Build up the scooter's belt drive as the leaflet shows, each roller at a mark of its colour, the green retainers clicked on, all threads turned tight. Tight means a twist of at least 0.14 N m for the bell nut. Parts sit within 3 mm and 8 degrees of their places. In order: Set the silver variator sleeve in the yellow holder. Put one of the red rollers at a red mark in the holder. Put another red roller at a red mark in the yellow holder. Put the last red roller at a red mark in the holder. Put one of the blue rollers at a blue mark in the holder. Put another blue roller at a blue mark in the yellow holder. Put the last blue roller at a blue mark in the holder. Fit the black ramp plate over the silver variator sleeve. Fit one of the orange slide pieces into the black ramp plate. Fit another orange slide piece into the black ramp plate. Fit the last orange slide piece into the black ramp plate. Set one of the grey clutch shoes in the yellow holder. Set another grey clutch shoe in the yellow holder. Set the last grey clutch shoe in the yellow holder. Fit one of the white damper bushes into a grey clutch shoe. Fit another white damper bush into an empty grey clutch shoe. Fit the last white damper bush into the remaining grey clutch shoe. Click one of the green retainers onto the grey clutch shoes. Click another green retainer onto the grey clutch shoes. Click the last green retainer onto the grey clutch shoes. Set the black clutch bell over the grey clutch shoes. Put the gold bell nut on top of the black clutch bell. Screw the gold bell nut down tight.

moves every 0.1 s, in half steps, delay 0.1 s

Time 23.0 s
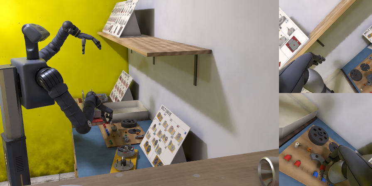C514 R443674736499600501597500526002t515534624i517558626m507544565r490542558l478541552e417651649 L416553761523597510404524487096t515512623i521394624m504394625r487393622l472396602e337552807

R549498400500506500500e513494406
R547500398500508498500e509488406
R545500398498508498500e507484406
R543496396498510498500e503478406
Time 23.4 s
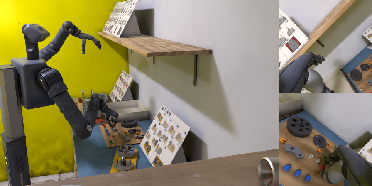C514 R454674713500600501598500521002t515534624i517558626m507544565r490542558l478542552e420649628 L416553761523597510404524487096t515512623i521394624m504394625r487393622l472396602e337552807

R539492396498510498500e499472408
R537488396498512498500e497468408
R535488396498512498500e495462408
R533486394498512498500e491454408
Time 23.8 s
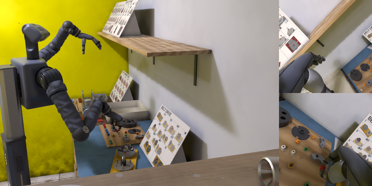C514 R463672690501600500599499512002t515534624i517558626m507544565r490542558l478542552e419642607 L416553761523597510404524487096t515512623i521394624m504394625r487393622l472396602e337552807

R533486394498514498500e489448410
R531486394498514498500
R529488392498514498500t502509498
R529492392500514498500
